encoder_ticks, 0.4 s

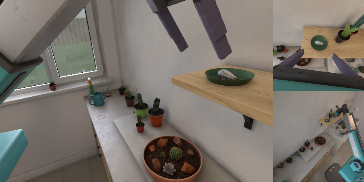R joints 18 125 203 10 -94 -16, 758 -180 554, 54 1 -84, 3 -100 0, 128. Torso joints 694. Camera 525 -492 606, 22 90 -37, 96 -27 -8
2253,3471,203,2166,984,1866,128,694

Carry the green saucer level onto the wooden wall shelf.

done
